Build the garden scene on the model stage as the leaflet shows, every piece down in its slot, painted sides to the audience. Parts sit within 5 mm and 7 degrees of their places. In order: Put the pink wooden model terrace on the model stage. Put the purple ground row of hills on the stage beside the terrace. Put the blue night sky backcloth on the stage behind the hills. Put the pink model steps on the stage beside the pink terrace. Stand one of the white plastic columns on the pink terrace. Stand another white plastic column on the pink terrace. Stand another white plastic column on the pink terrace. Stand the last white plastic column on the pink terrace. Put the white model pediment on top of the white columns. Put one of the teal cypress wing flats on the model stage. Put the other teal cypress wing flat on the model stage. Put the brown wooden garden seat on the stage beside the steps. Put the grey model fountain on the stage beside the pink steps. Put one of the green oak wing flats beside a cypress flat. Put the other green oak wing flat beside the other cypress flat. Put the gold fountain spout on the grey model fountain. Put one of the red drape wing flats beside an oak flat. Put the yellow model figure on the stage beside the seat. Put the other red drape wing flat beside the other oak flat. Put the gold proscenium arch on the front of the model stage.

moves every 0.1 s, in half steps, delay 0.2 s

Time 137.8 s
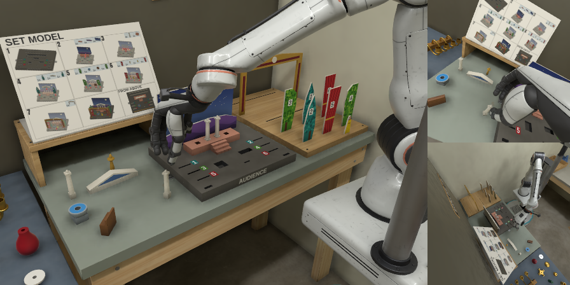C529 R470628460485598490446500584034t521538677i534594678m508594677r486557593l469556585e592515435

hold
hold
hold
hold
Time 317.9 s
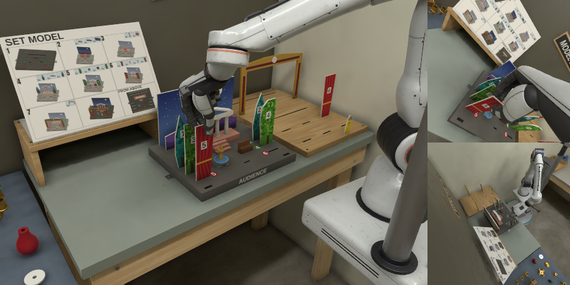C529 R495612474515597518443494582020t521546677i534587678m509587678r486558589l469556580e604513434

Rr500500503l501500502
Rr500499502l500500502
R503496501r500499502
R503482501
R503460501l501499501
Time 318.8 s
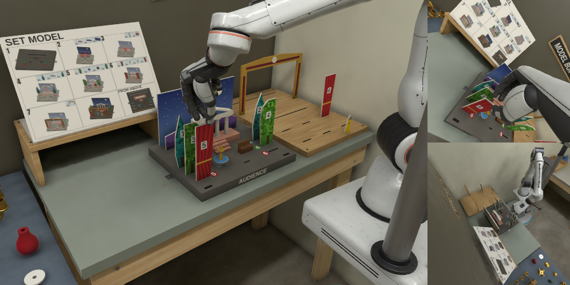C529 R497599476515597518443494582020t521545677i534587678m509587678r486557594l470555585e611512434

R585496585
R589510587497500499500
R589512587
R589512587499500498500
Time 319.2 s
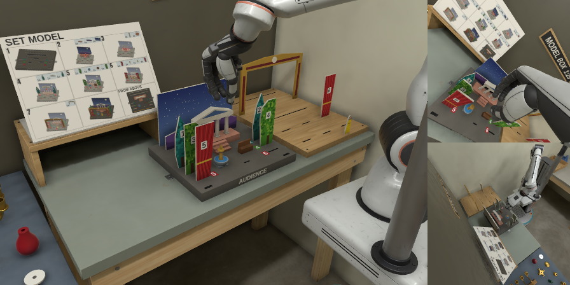C529 R514595492515598515442496581020t521545677i534587678m509587678r486557594l470555585e625513430

R591512586499500498500
R591512586
R594512585500502500500
R599514580499502498500
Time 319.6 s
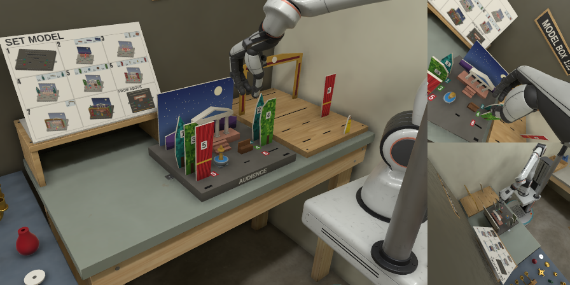C529 R533598511515598513442498581020t521545677i534587678m509587678r486557594l470555585e631515422

R602514574499500498500
R606512568499500498500
R613512564
R614514557499502498500
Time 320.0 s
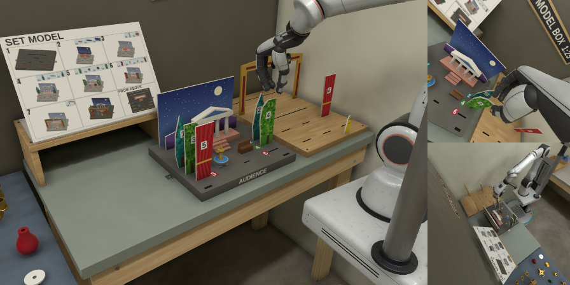C529 R555601526515598511441500581020t521545677i534587678m509587678r486557594l470555585e628516414

R617514551498502496500
R620512547
R618514543498502496500
R619516541
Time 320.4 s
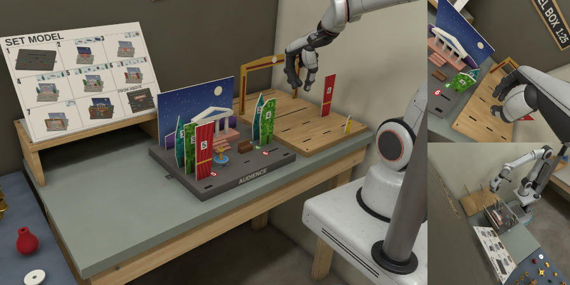C529 R580604537515598509441501581020t521545677i534587678m509587678r486557594l470555585e620516410

R620514542496500496500
R619514541
R614522539
R610538536496500497500
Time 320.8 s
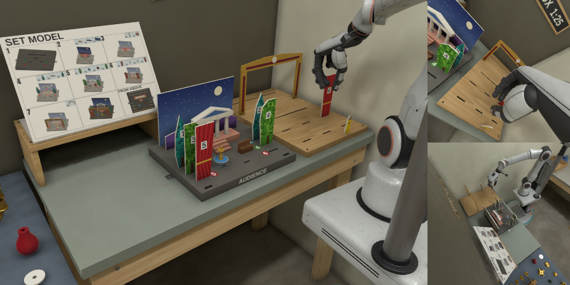C529 R605606545515599507441503581020t521545677i534587678m509587678r486557594l470555585e613514418

R587562530
R552592519498502496500
R521598507
R504580500500500496500
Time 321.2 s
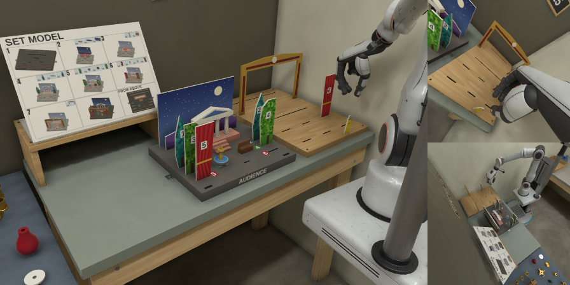C529 R624619552515599505441505581020t521545677i534587678m509587678r486557594l470555585e614512433

R498550496
R496520497
R497504499
hold
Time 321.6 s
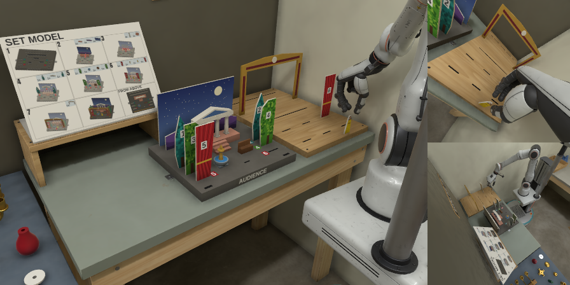C529 R625631552517598505441506581020t521545677i534587678m509587678r486557594l470555585e615513439

hold
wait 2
R496500497
hold
hold
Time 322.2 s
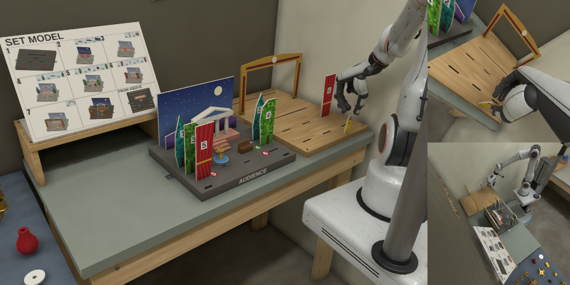C529 R624631552517598505441506581020t521545677i534587678m509587678r486557594l470555585e615513439

hold
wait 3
R502518499
R502538499
R499550498
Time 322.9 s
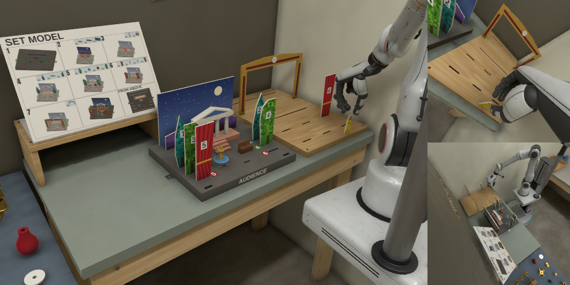C529 R624633552517598505441506581020t521545677i534587678m509587678r486557594l470555585e615513440

R499550498
R501542497501500502500
R502528499
R501512497
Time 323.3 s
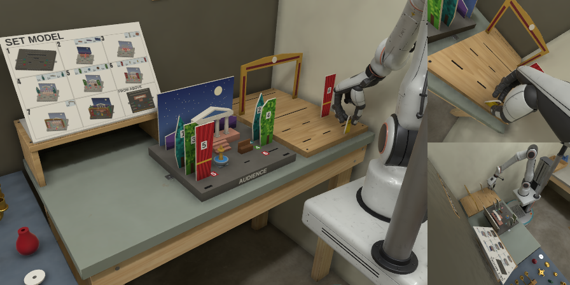C529 R624643552516599505441506581020t521545677i534587678m509587678r486557594l470555585e617513447

R499502498
hold
hold
hold
Rt501507500i500494500m499495500
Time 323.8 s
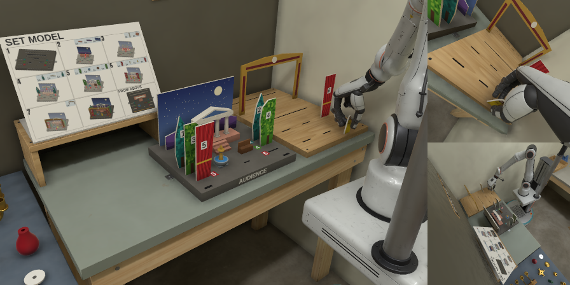C529 R624645552516599505441505581020t521545677i534587678m509587678r486557594l470555585e618514448

hold
Rt500506500i500493500m500495500
Rt500506500i500493500m500495500
Rt500506500i500494500m500495500
Rt500506500i500494500m500495500
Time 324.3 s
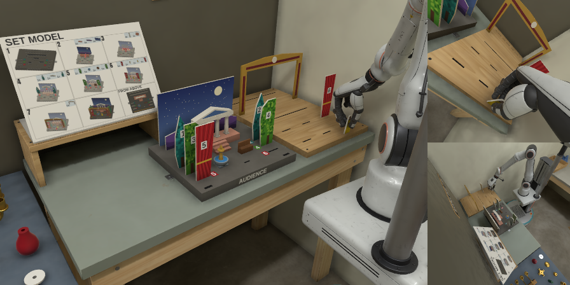C529 R624645552516599505441505581005t521553677i534579679m509581678r486557594l470555585e617514448

R500490500t500501499i499498499m500498500
R500472500t500506498i499495498m500498499r500500499l500500499
R495444498t501511496i498494497m500497497r500500496l500501497
R487418496t501515495i498493497m500495497l501501496
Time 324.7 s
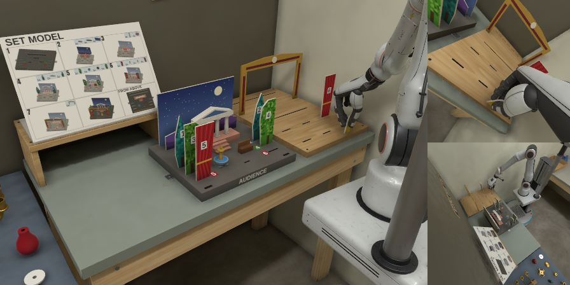C529 R624642552516599505441505581002t521554677i534577679m509578678r486557594l470555585e617513446

R466406490r500500496l501501496
R436412483501500502500t502512496r500500496l501501496
R410428472r500500496
R394446464501500502500i499493498m499494497r500501496l500501497
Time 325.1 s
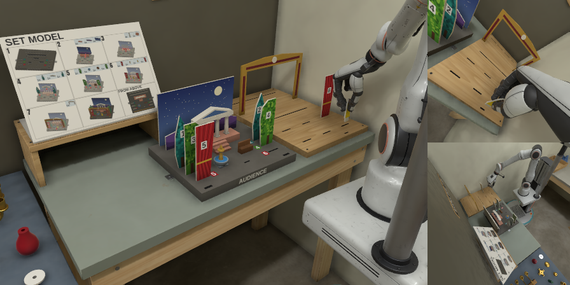C529 R617624550516599506441505581000t521556677i534576678m509579678r486557588l470557579e613512432

R388460456502498504500r499501496l500501497
R389468449502498504500
R390472441502500504500r500501496l500501497
R392476438502500504500
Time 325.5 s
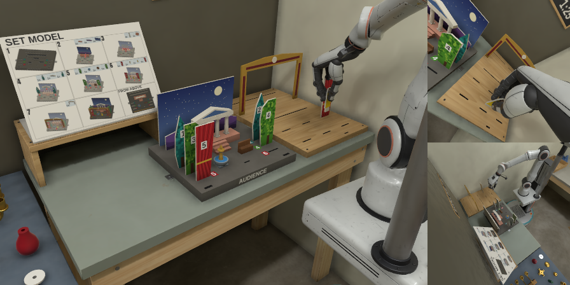C529 R593615541516598507441503581000t521556677i534576679m509578678r486558584l470558576e615514416

R392480433
R392484429500498504500r499502498l500501498
R395486425501498506500
R399490423
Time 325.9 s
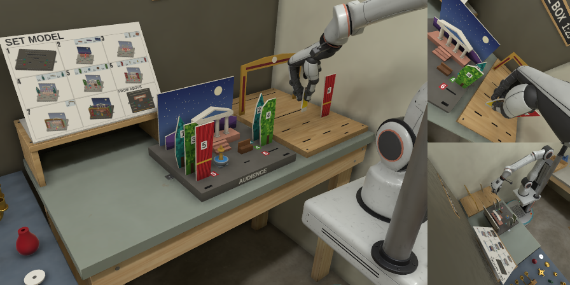C529 R570610527515598509442501581000t521556677i534576679m509578678r486559581l469559573e626517407

R398492422
R398492422497498504500
R398498422498498505500
R400508423
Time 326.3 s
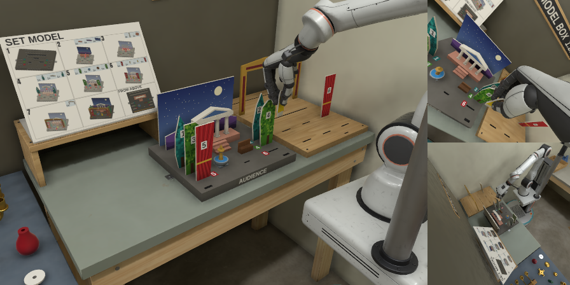C529 R548608511514598511442499581000t521556677i534576679m509578678r486560580l469560572e637518413

R415536433
R438576453
R466606472
R487612488
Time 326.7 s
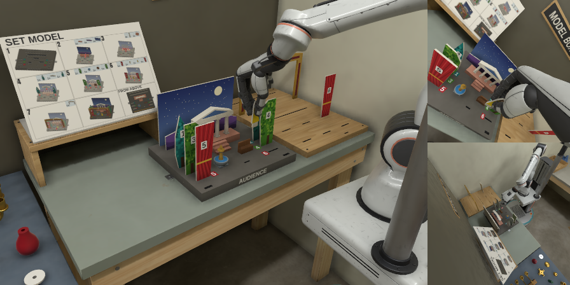C529 R530615498513598512442498581000t521556677i534576679m509578678r486560580l469560572e632515425

R500596496
R504572498
R504542500
hold
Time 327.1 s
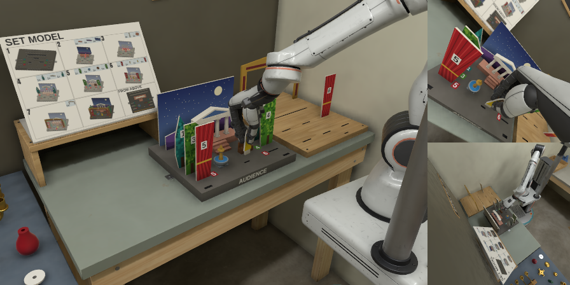C529 R528635496513599511441498581000t521556677i534576679m509578678r486560580l469560572e621513431

R503502501
hold
hold
hold
hold
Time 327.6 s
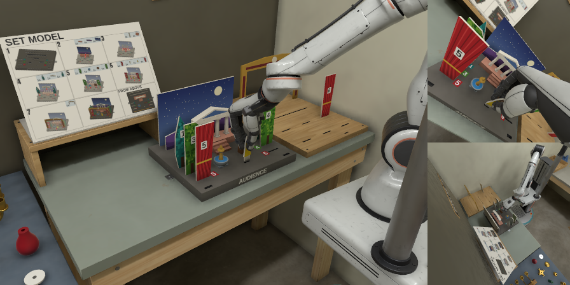C529 R528637496512599511441498581000t521556677i534576679m509578678r486560580l469560572e619513431

R504500503
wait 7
R503500501500502500500
R503502501501506502500
R502502499503506501500
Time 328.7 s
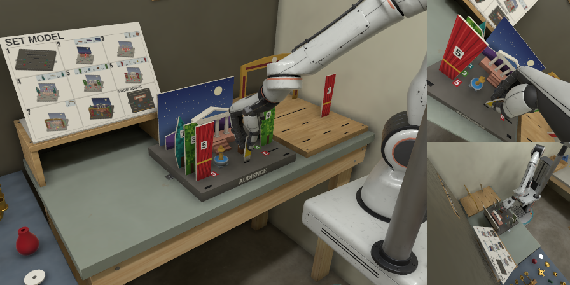C529 R528637497512599511442498581000t521556677i534576679m509578678r486560580l469560572e619513431

R502502499502504499500
R501502502500504500500
R501502502501506502500
R503500501501506502500
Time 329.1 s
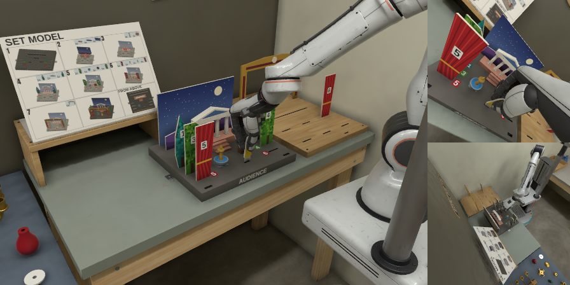C529 R528638497512599512445497583000t521556677i534576679m509578678r486560580l469560572e618513432

R503500501500504500500
R503502501500504500500
R502502499500504500500
R502502499
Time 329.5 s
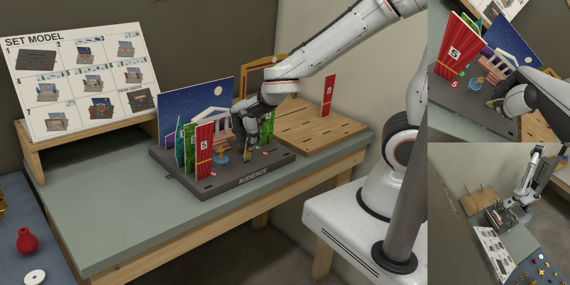C529 R528639497512599511448496586000t521556677i534576679m509578678r486560580l469560572e617513432

R500502500
R501504502
hold
R502502499
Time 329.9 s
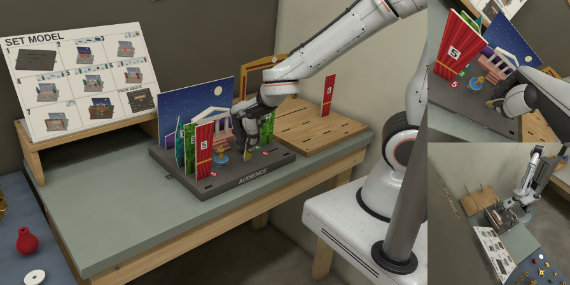C529 R528639497512599511449496586000t521556677i534576679m509578678r486560580l469560572e617513433

R502504499
R502508499
R503510501t503512496r500501499
R503510501
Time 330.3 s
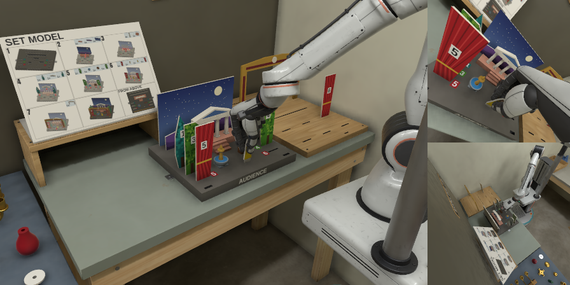C529 R528640497512599511449496586000t521556677i534576679m509578678r486560580l469560572e616512433

R503508501
R502508499
R502506499
hold
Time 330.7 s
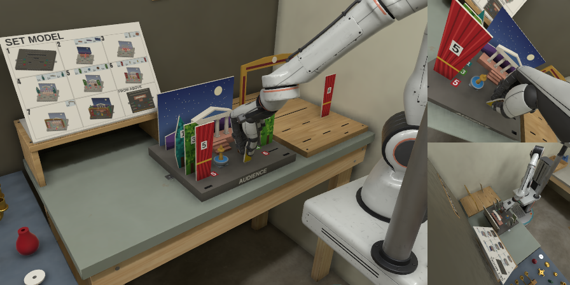C529 R528643497512599511449496586000t522556677i534576679m509578678r486561579l469560572e614512434

hold
hold
Rt501506499i499496499m500497499
Rt500501500i500499500m500499500
Rt500499500i500501500m500501500
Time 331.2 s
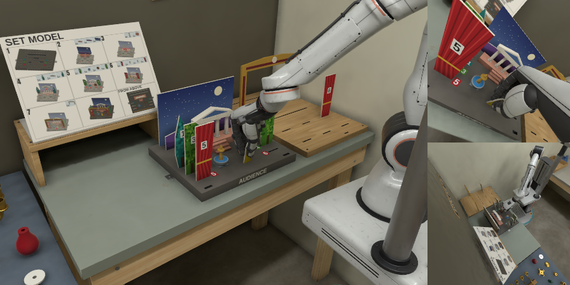C529 R528643497512599512449496586001t522555677i534576679m509578678r486561579l469560572e614512434

Rt500499500i500502500m500502500
Rt500498500i500503500m500503500
Rt500498500i500503500m500503500
Rt500492500i500510500m500508500r500498505l501498505
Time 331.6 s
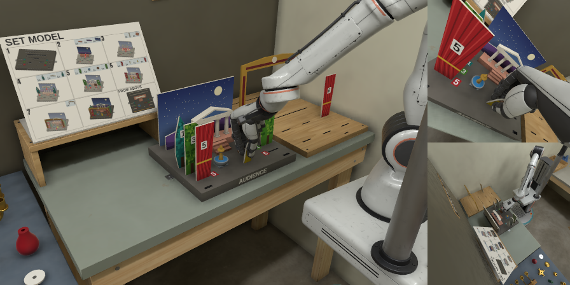C529 R528643497512599511449496586005t521553677i534578679m509581678r486561579l469560572e614512434

Rt500493499i499508499m500506500l500498505
Rr500498509l501497508
Rl500499505
Rr500499503l500501504
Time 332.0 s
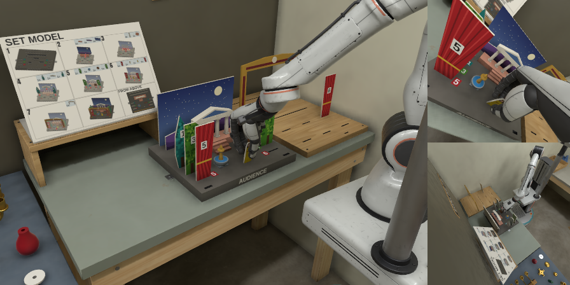C529 R528643497512599511449496586020t521546676i534587678m509588678r486558585l469557577e614512434

Rr500500503l501500502
Rr500500503l501500502
Rr500500503
Rr500500503l500499502
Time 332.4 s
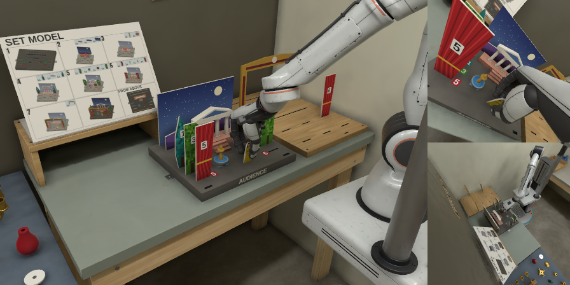C529 R528643497512599511449496586020t521546676i533587678m509588678r486558591l469557582e614512434

hold
R500484500
R500462500l501500501
R501432502
R504404503
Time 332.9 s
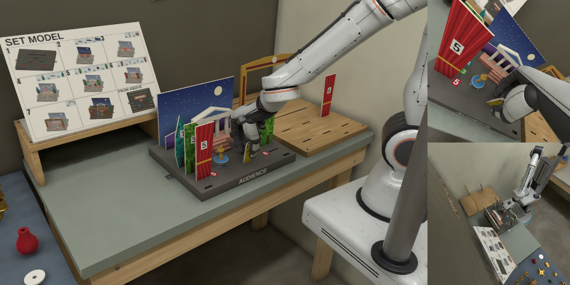C529 R528641497512599512449496586020t521546676i533587678m509588678r486558594l469556584e617513433

R511388512502500499500
R524388526
R541404546501500497500
R558424567502498495500
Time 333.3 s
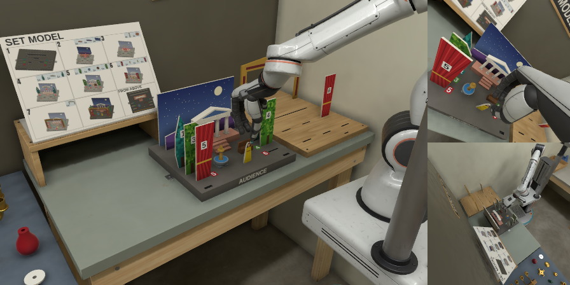C529 R530620498512599512449495586020t521546676i533587678m509588678r486558594l470556585e631514426

R572448580504498494500
R577462586504498494500
R581470589504500494500
R581472589505500493500
